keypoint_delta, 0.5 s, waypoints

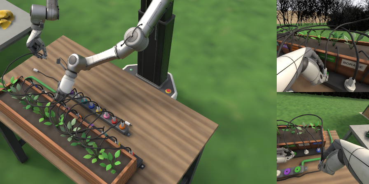R -502 1139 1204, 43 88 -22, -87 33 -36, 2, tips 16 38 134, 17 63 135, 7 49 67, -11 47 60. L -424 1271 1013, -55 83 -7, -4 5 100, 12, tips 15 -31 134, 17 -71 135, 7 -48 78, -11 -43 71. Base. Camera 1340, 1 77 64, 100 -2 0

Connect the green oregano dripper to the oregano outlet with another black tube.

R510505495493503495501499499t501518494i503482492m500500500r500500500 L579392507501500497501500506t500500500i500500500m500501503r500500500 B500500500
